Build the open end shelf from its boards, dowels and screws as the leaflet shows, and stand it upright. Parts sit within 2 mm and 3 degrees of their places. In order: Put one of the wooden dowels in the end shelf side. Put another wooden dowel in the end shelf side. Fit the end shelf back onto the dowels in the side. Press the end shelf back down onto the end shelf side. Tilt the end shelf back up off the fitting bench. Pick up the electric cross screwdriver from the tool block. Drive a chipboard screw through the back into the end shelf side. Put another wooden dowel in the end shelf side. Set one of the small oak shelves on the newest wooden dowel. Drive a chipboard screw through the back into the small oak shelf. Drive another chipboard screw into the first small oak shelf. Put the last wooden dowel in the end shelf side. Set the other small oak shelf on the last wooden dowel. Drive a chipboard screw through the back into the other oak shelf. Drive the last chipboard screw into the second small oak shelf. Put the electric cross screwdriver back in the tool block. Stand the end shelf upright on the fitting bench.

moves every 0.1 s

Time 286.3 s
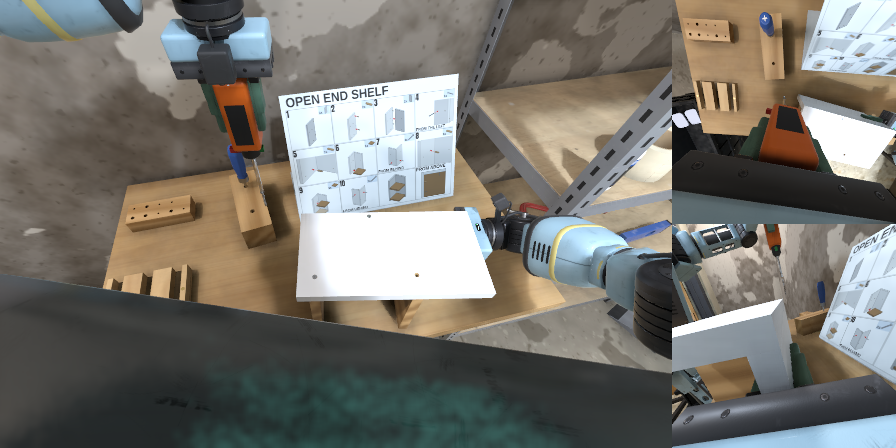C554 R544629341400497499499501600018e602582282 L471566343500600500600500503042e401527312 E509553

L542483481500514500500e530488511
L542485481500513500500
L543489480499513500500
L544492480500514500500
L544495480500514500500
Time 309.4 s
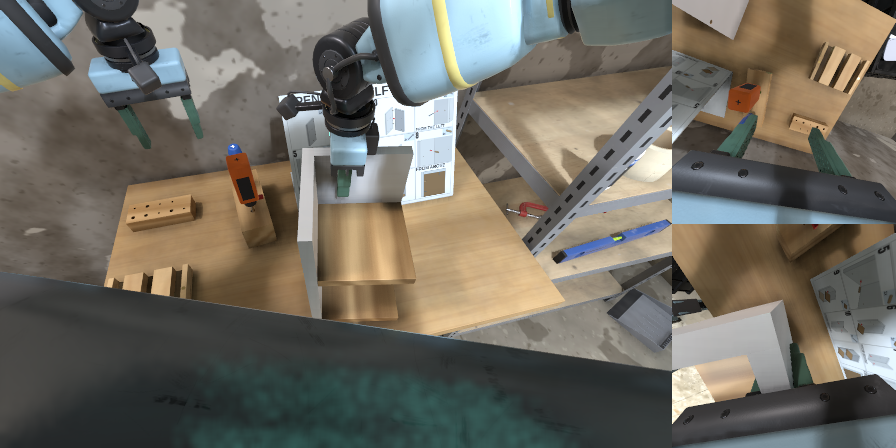C554 R504597342496600501499499600018e558508295 L434582356499600500406499467072e382539301 E509553

R501499498
hold
R500498499499500500500
hold
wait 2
R500500499e498505504
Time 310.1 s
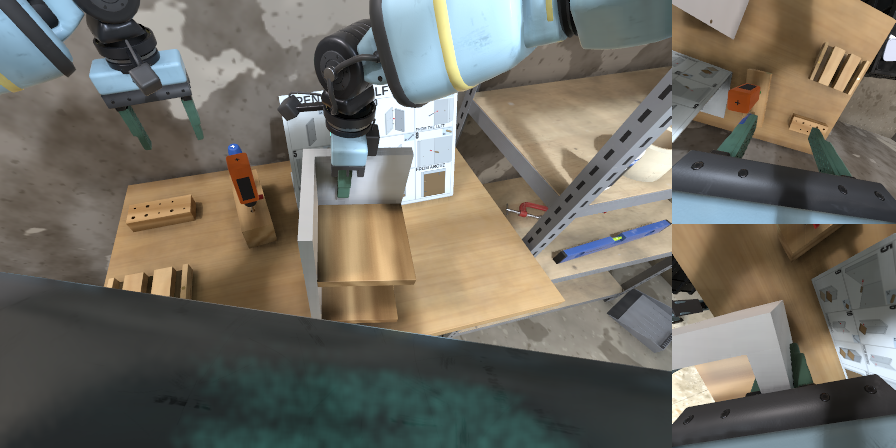C554 R504597342495600500500500600018e558508295 L434582356499600500406499467072e382539301 E509553

R500502499e499507505
Re499507504
Re498506503
Re498505503
Re498505503
Re497505503
Re497505503
R500495500499500503500
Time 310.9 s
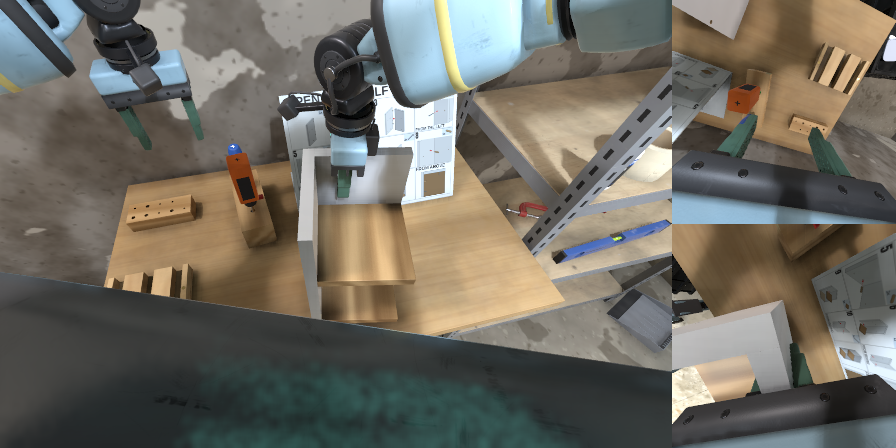C554 R504597342495600500499500600018e559509296 L434582356499600500406499467072e382539301 E509553

hold
hold
hold
hold
R500494499499500503500
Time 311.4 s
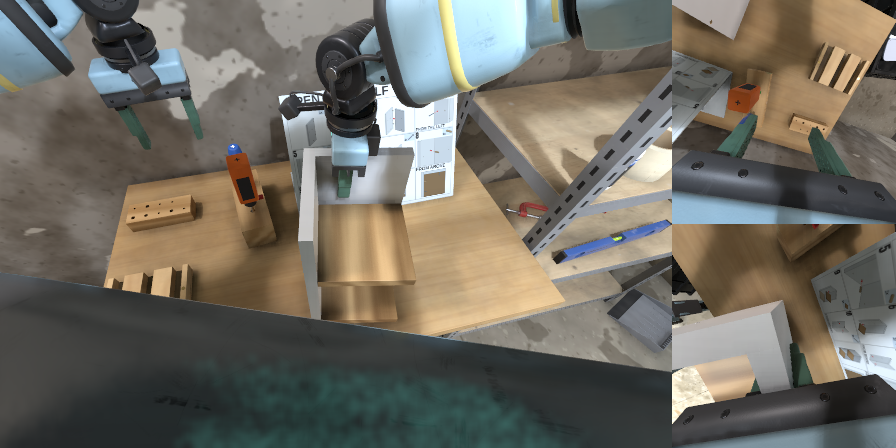C554 R505597342495600500500500600018e559508295 L434582356499600500406499467072e382539301 E509553

hold
R500495499
hold
hold
R500502499498500498534
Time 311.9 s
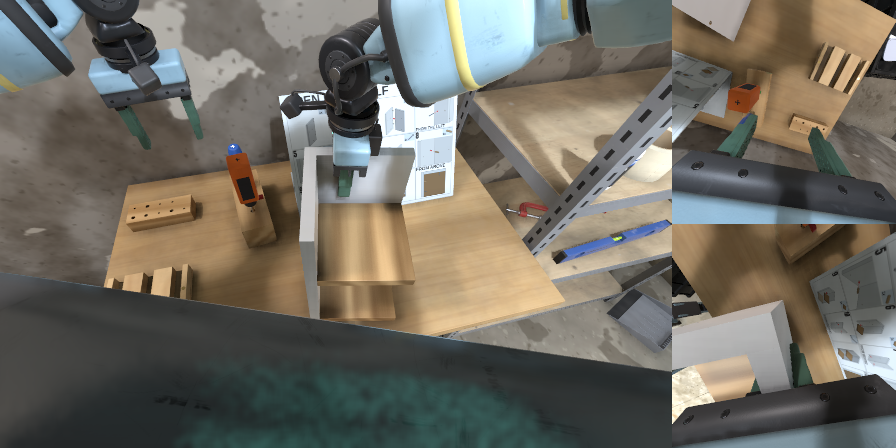C554 R505596342493600502500498600018e560508295 L434582356499600500406499467072e382539301 E509553

hold
hold
hold
hold
hold
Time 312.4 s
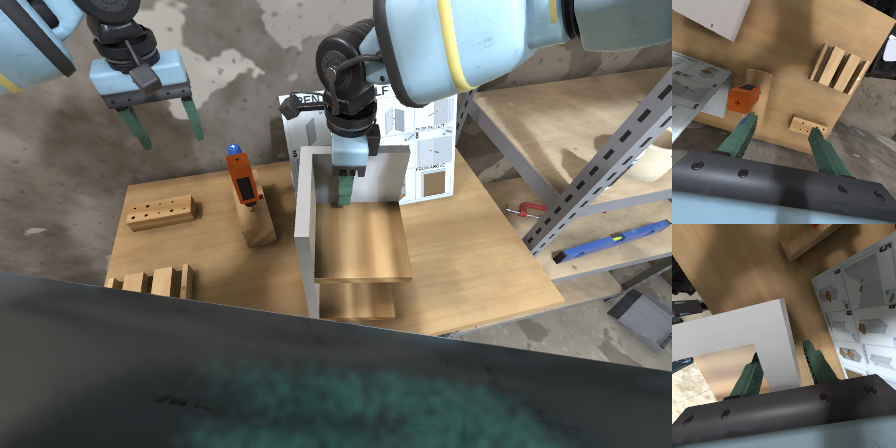C554 R505597342495600500500500600052e559509296 L434582356499600500406499467072e382539301 E509553

R500494499500500498500
R500480499
R499468499
R500462499
R501459498500500501500
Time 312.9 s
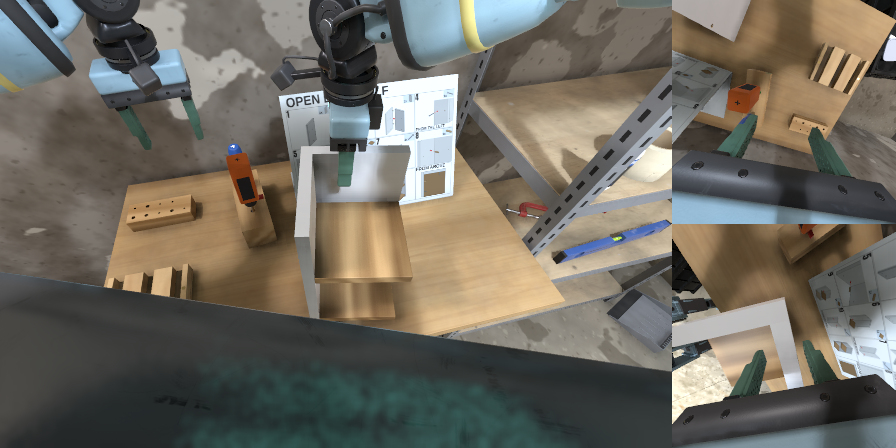C554 R505583342496600500500500600052e559503293 L434582356499600500406499467072e382539301 E509553

R504459496
R509462488
R518467477
R524470467
R527471464
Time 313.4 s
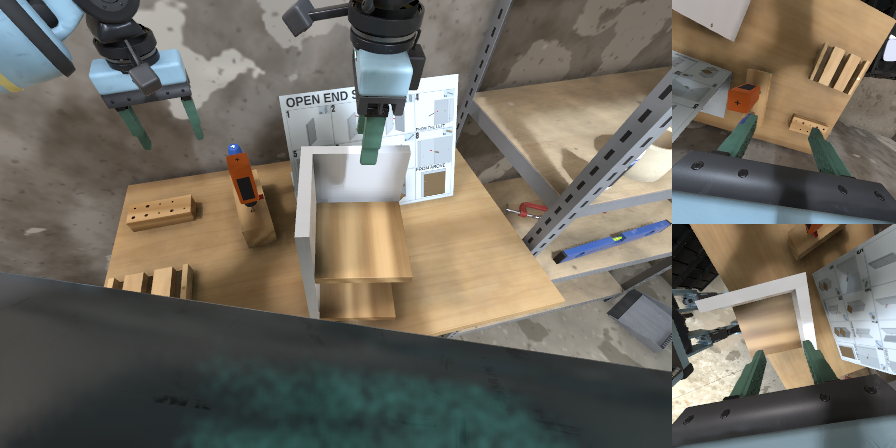C554 R513564330495600501500499600052e570490284 L434582356499600500406499467072e382539301 E509553

R522476470
R511488485
R502498497499500500500
R499501501
hold
